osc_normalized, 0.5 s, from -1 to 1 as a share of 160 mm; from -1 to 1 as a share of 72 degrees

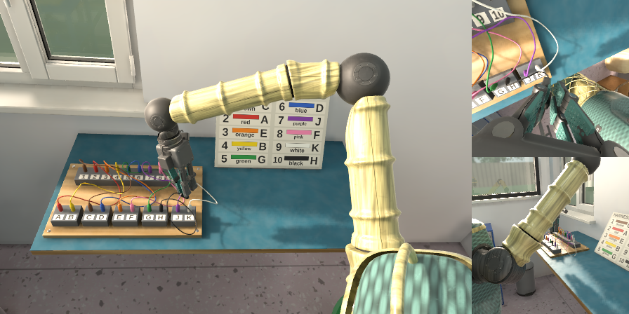R 640 -237 180, -35 -1 -94, -94 -5 35, 11. Base. Camera 203 246 931, 37 -62 -69, -81 -58 10

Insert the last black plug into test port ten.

[0.566, -0.476, -0.084, 0.270, -0.043, 0.203, 1.00, 0.000, 0.000, 0.000]
